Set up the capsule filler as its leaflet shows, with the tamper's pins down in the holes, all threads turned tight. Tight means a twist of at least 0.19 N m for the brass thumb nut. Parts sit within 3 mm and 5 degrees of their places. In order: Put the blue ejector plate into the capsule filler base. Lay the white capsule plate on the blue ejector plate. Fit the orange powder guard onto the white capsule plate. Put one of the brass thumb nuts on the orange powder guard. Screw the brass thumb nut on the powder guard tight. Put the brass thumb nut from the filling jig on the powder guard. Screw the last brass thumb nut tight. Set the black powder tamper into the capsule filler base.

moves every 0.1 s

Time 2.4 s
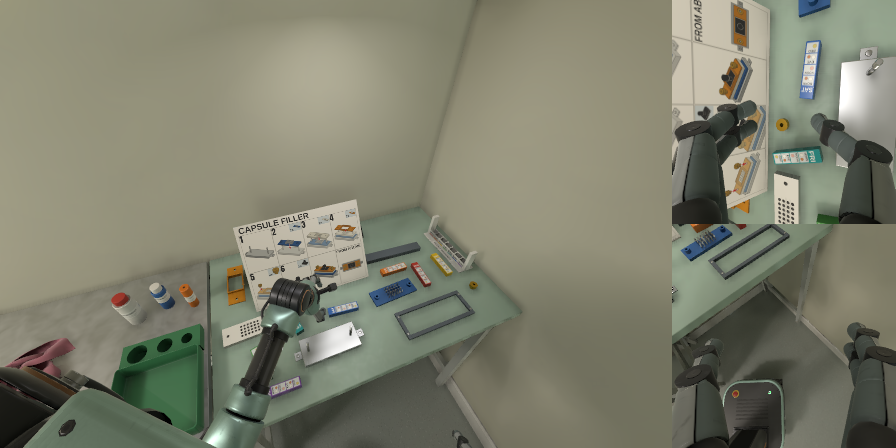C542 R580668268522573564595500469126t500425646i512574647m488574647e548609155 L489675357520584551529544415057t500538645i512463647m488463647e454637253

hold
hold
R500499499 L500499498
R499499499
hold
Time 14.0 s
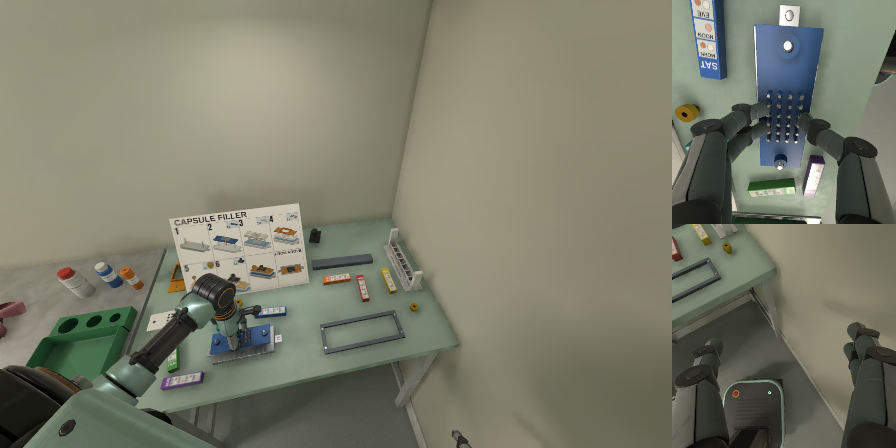C542 R580668268522573564595500469126t500425646i512574647m488574647e548609155 L432691335499600502521502402028t500522645i512478646m488477646e402623261

L500505499
L500505499
L501504499
L501504499
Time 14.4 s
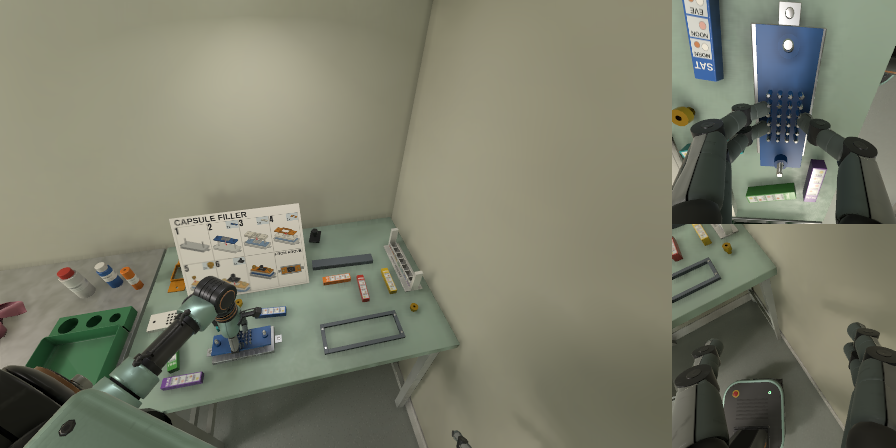C542 R580668268522573564595500469126t500425646i512574647m488574647e548609155 L432693335499600502521502402028t500522645i512478646m488477646e404624261

L500504499
L500504499
L501504499
L501504499
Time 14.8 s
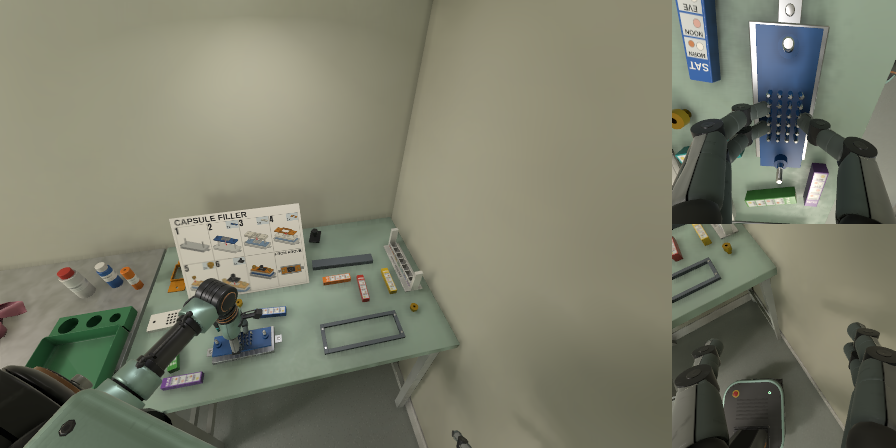C542 R580668268522573564595500469126t500425646i512574647m488574647e548609155 L432695335499600502521502402028t500522645i512478646m488477646e405625260

L500504499
L500504499
L500505499
L501504499
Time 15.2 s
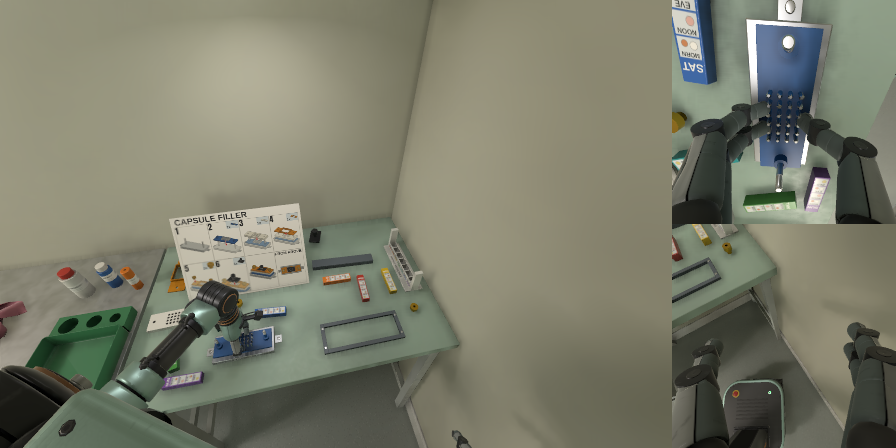C542 R580668268522573564595500469126t500425646i512574647m488574647e548609155 L432698335499600502521502402028t500522645i512478646m488477646e406626260

L500502499
hold
L500501499
hold
Lt500483494i500514496m500514496
Lt500494498i500505499m500505499
L500500499t500501500i500499500m500499500
Lt500502500i500498500m500498500
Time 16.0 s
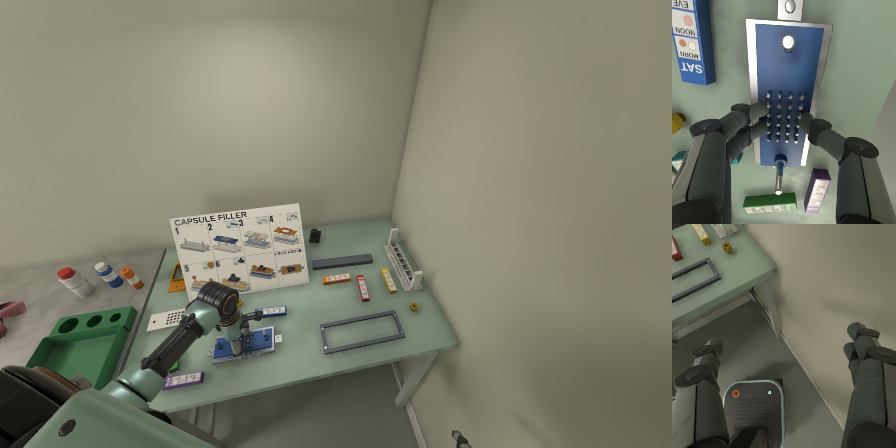C542 R580668268522573565595500469126t500425646i512574647m488574647e548609155 L432698336499600502521502402031t500524645i512476647m488475647e406626261

L500497499t500503500i500497500m500497500
L500486499t500504500i500496500m500496500
L499472500501500501500t500513501i500487500m500488500
L494459503506500503500t500520501i500481500m500481500
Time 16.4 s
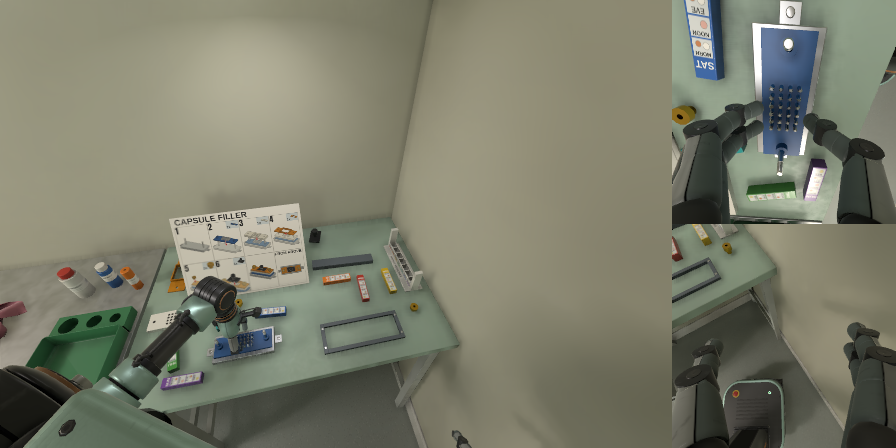C542 R580668268522573564595500469126t500425646i512574647m488574647e548609155 L431691336498600503521503402048t500533645i512468647m488468647e403624261

L488455506511500506500t500519500i500482500m500483500
L477463512514500507500
L468476518516499508500
L461491522517499508500m500498500
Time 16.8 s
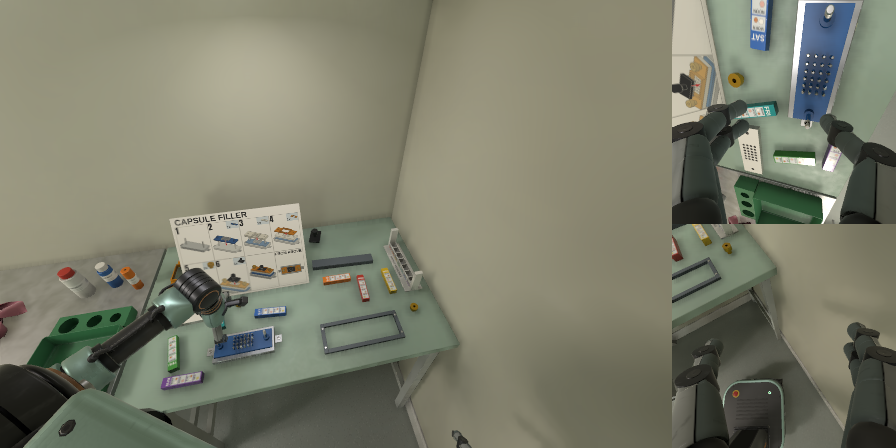C542 R580668268522573565595500469126t500425646i512574647m488574647e548609155 L420677342488596524521526406077t500548645i512454647m488454647e389611261

L457502525517500508500
L455511525514500507500
L455513523508499504500
L453514520498499499500
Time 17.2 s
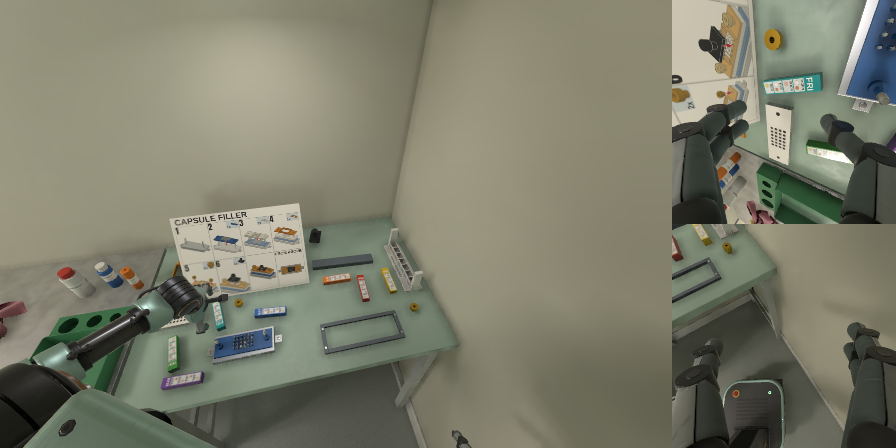C542 R580668268522573565595500469126t500425646i512574647m488574647e548609155 L401682352481591538519541411078t500548645i512453647m488454647e382603262

L450515518488499494500
L451516514484499492500
L452517510483499492500
L459516504485500493500
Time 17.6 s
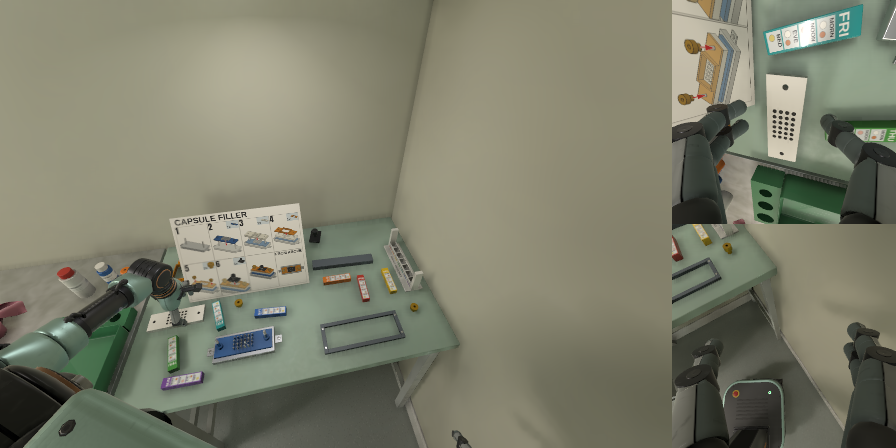C542 R580668268522573564595500469126t500425646i512574647m488574647e548609155 L382689357491598517523518405078t500548645i512453647m488454647e384603271

L466515501487500493500
L472515499488500494500
L480516499490500496500
L488515499493500498500
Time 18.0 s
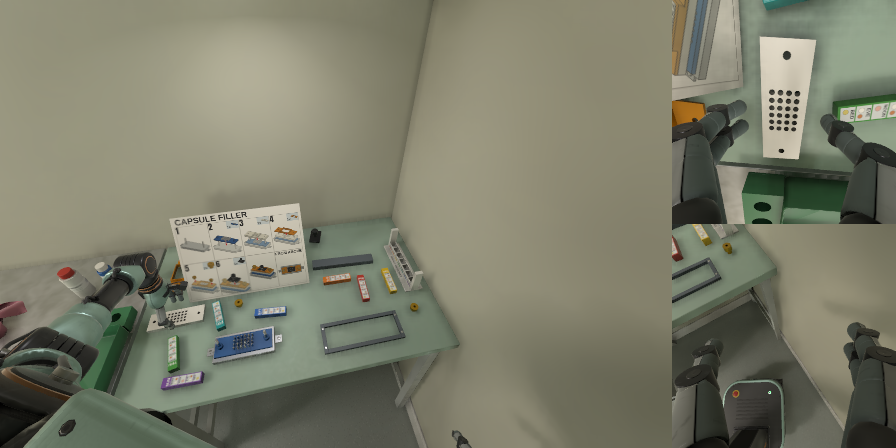C542 R580668268522573565595500469126t500425646i512574647m488574647e548609155 L371696357500600501524501403078t500548645i512453647m488454647e394607285

L495509498
hold
hold
hold
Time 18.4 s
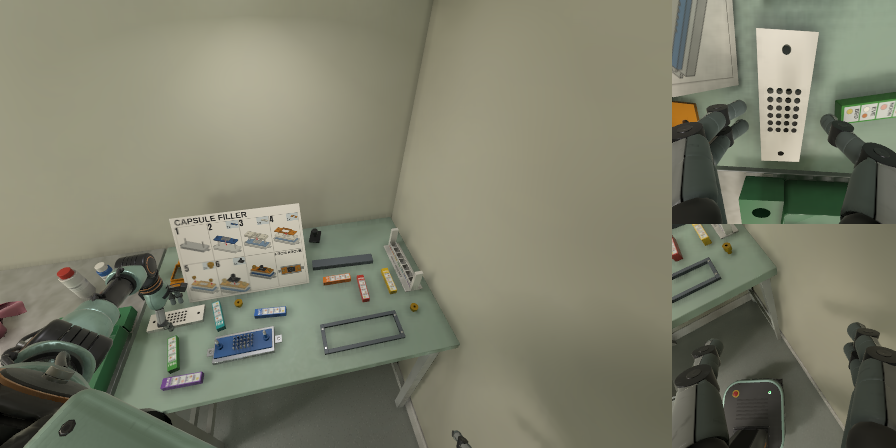C542 R580668268522573564595500469126t500425646i512574647m488574647e548609155 L371698357500600500524500403078t500548645i512453647m488454647e397608288

L500499499500500500500
Lt500497500i500502500m500501500
L500504500t500494500i500505500m500505500
L499511500
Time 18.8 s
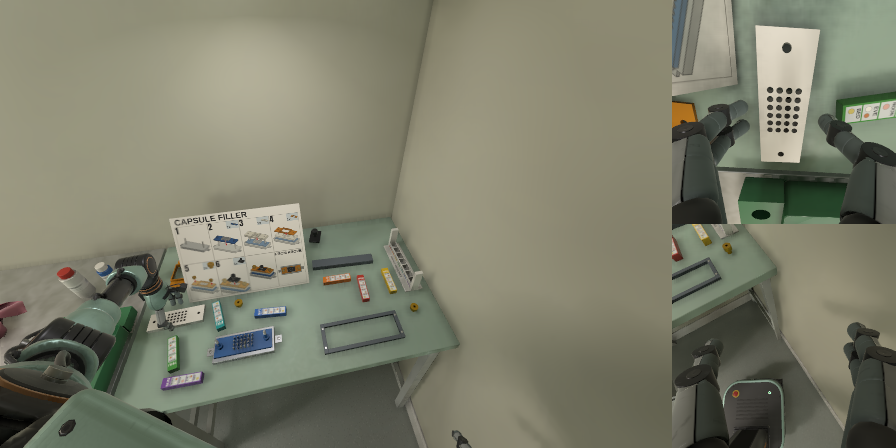C542 R580668268522573564595500469126t500425646i512574647m488574647e548609155 L370699357500600499524499403072t500544645i512456647m488456647e397608289

L499515500501500500500t500495500i500505500m500505500
L501512499t500495500i500505500m500505500
L501507499t500495500i500505500m500505500
Lt500495500i500505500m500505500
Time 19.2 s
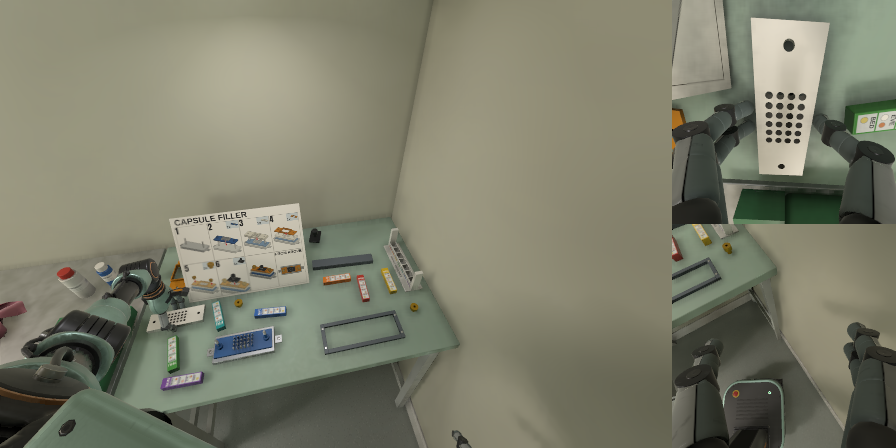C542 R580668268522573564595500469126t500425646i512574647m488574647e548609155 L370704357500600500524500403060t500539645i512461647m488461647e401609293

Lt500495500i500505500m500505500
Lt500499500i500505500m500505500
Lt500501500i500505500m500505500
Lt500494499m500504499
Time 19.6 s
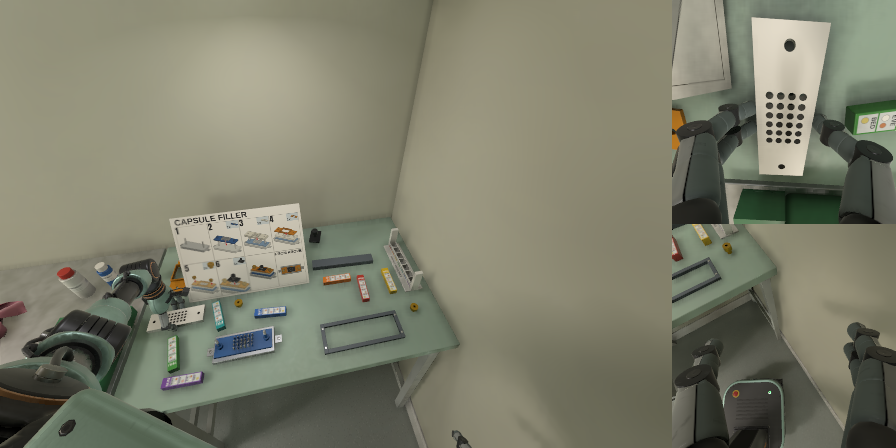C542 R580668268522573564595500469126t500425646i512574647m488574647e548609155 L370704357500600500524500403056t500538645i512465647m488465647e401609293

Lt500482497i500511498m500511498
Lt500472493i500518496m500518496
Lt500473492i500520495m500519495
Lt500472492i500522495m500522495
Lt500473492
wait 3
L501490499
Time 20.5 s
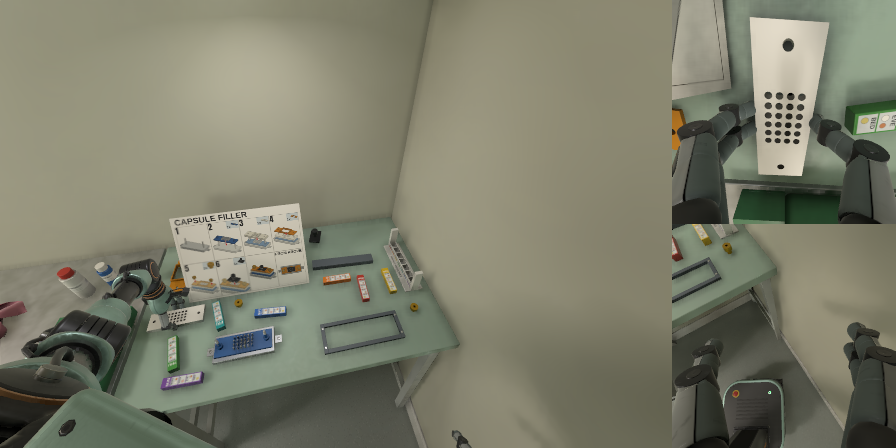C542 R580668268522573564595500469126t500425646i512574647m488574647e548609155 L370704357500600500524500403052t500534645i512465647m488465646e401609293

L502477499
L512467500
L527464499
L543469499500501499500
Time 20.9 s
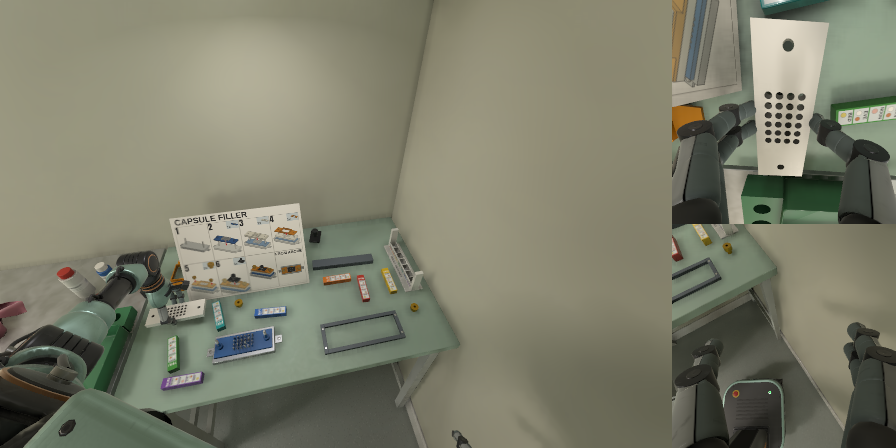C542 R580668268522573564595500469126t500425646i512574647m488574647e549609155 L375694357500600500524500403052t500534645i512465647m488465646e394608284

L554475499
L560482500500501500500
L560486501500501500500
L558489501
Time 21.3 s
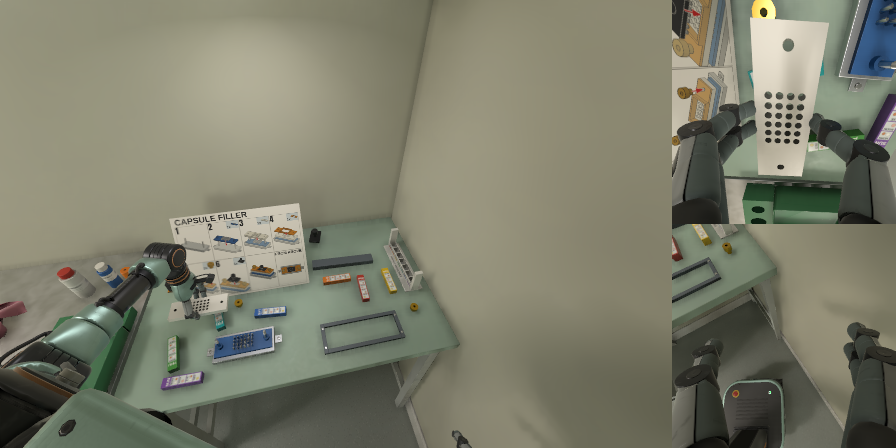C542 R580668268522573564595500469126t500425646i512574647m488574647e548609155 L397686357499600500523500403052t500534645i512465647m488465646e393610279

L560490501500501499500
L557492500
L553493500500501500500
L543494500
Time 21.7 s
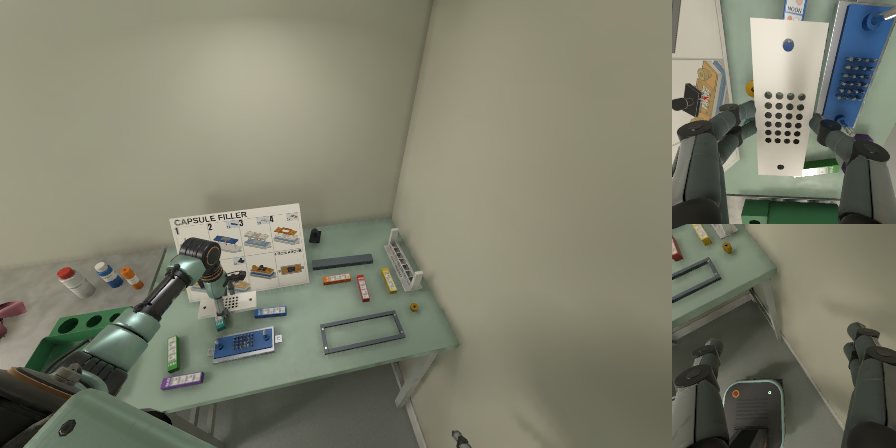C542 R580668268522573564595500469126t500425646i512574647m488574647e548609155 L420683358500600500522500402052t500534645i512465647m488465646e404619280

L533494500500501499500
L519496500
hold
hold
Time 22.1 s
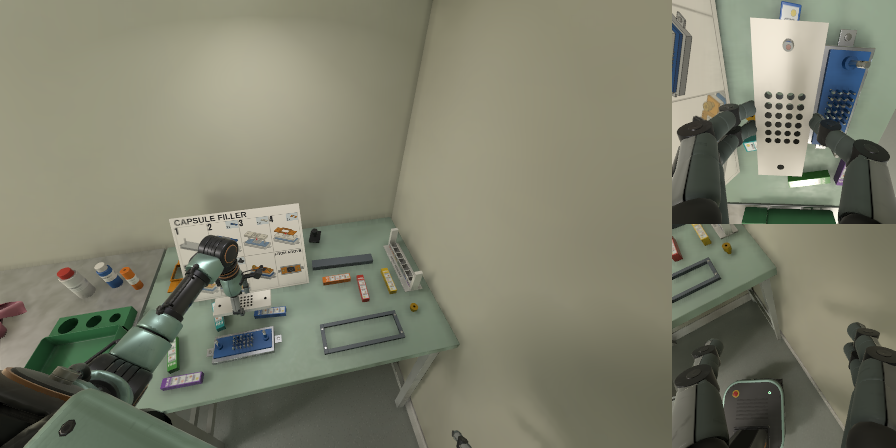C542 R580668268522573564595500469126t500425646i512574647m488574647e548609155 L429682358500600500521500402052t500534645i512465647m488465646e410623281

hold
L501496486
L503494473
L503494461
